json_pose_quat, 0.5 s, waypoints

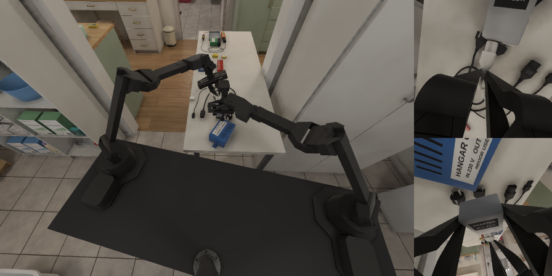R 413 75 117, 50 20 -84, -35 94 2, 49. L 514 111 140, 5 -36 -93, -34 87 -36, 7. Camera -138 16 694, 54 13 -83, 23 -97 0
{"right": {"position": [0.413, 0.075, 0.117], "rotation": [0.273, -0.167, 0.945, 0.059], "gripper": 0.049}, "left": {"position": [0.514, 0.111, 0.140], "rotation": [0.006, 0.176, -0.966, 0.187], "gripper": 0.007}}

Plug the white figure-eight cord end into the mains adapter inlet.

{"right": {"position": [0.413, 0.076, 0.104], "rotation": [0.272, -0.168, 0.946, 0.058], "gripper": 0.045}, "left": {"gripper": 0.002}}
